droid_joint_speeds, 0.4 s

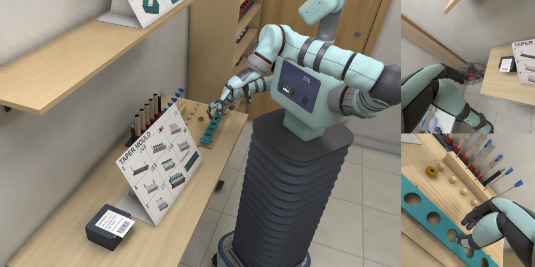R joints -52 14 12 131 17 -64 62, 115 -433 62, 0 1 -100, 65 -76 -1, 19, tips 13 23 105, 18 54 105, 3 55 106. L joints 123 64 -86 108 122 -96 100, 438 114 551, 0 0 -100, -100 0 0, 81, tips 13 10 103, 18 -89 104, 3 -90 105. Torso joints 430. Base. Camera 949 743 1067, -43 -67 -61, -86 51 5

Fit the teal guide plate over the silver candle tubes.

[0.00, 0.00, 0.00, 0.00, 0.00, 0.00, 0.00, 0.97, 0.000, 0.012, 0.000, 0.000, -0.016, 0.000, 0.000, -0.017, 0.000, 0.00, 0.00, 0.00, 0.00, 0.00, 0.00, 0.00, 0.00, 0.000, 0.000, 0.000, 0.000, 0.000, 0.000, 0.000, 0.000, 0.000, 0.000, 0.000, 0.000, 0.000]
